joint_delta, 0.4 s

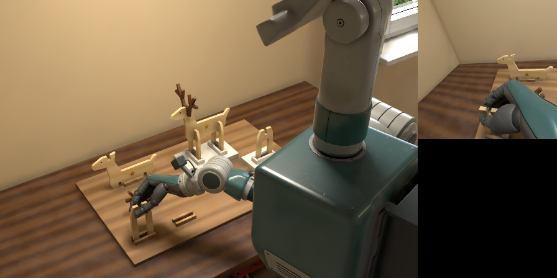R joints 6 16 -17 102 30 -46 48, 558 -30 110, 20 73 -66, 97 -26 0, 3, tips 16 42 124, 22 60 126, 4 60 126, -12 70 122, -28 72 109. Torso joints 796. Base. Camera -248 600 1035, 55 -60 -58, -74 -67 -1

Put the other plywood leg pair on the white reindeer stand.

R510502507532495461517498t500519492i499491497m500492497r500500500l500501500 B500500500
